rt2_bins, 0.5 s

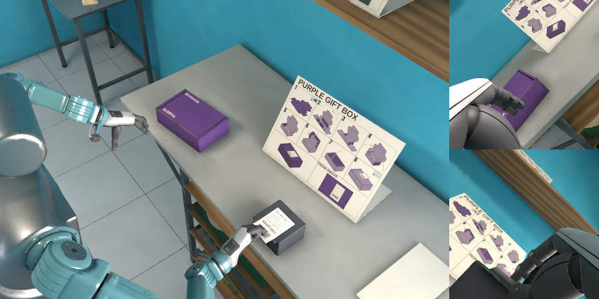R 577 -260 883, 87 1 -49, 49 1 87, 0, tips 16 40 123, 22 52 125, 4 53 125. L 434 228 963, 10 -1 -99, -99 6 -10, 96, tips 15 12 123, 21 -104 125, 4 -107 125. Base. Camera 51 -821 2091, 39 54 -74, 80 -59 -1

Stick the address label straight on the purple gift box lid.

0 116 128 160 128 118 127 254 128 128 128 128 128 128 128 128 128 128 128 128 128 128 128 0 128 128 128 128 128 128 128 128 128 128 128 128
